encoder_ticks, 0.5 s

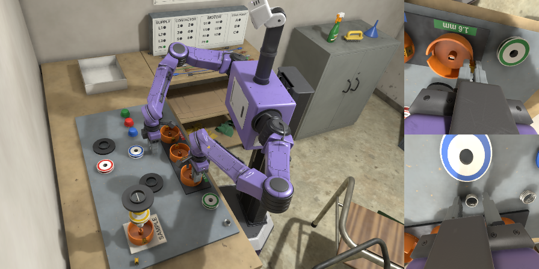R joints 101 14 67 86 -53 -84 80, 504 -7 32, 0 0 -100, 20 -98 0, 42. L joints 102 74 75 138 -58 -103 -72, 351 231 77, 0 1 -100, -20 98 1, 11. Torso joints 744. Base. Camera 594 1008 1078, -22 -70 -68, -97 22 9
3201,2206,2806,3024,1449,1096,2958,42,3208,2886,2901,3618,1385,875,1227,11,744,0,0,2048

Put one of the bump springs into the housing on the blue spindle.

3198,2206,2803,3024,1444,1102,2957,0,3188,2888,2889,3618,1346,902,1210,0,744,0,0,2048
